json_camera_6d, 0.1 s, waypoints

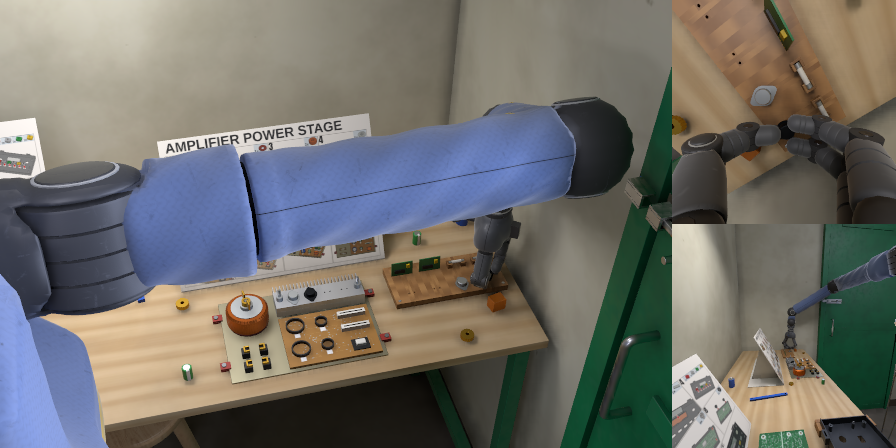R 298 99 1644, 3 72 70, 39 -65 65, 7, tips 0 -15 158, 15 13 160, -15 14 160. Base. Camera 1180, -1 -76 -65
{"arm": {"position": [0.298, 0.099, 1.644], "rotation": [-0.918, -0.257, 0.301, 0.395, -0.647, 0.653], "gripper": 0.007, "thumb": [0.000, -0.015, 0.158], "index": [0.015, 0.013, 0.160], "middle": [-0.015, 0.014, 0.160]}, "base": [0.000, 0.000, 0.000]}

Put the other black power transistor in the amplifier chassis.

{"arm": {"position": [0.234, 0.089, 1.620], "rotation": [-0.918, -0.257, 0.302, 0.395, -0.647, 0.652], "gripper": 0.000, "thumb": [0.000, -0.010, 0.155], "index": [0.015, 0.009, 0.158], "middle": [-0.015, 0.010, 0.158]}, "base": [0.000, 0.000, 0.000]}
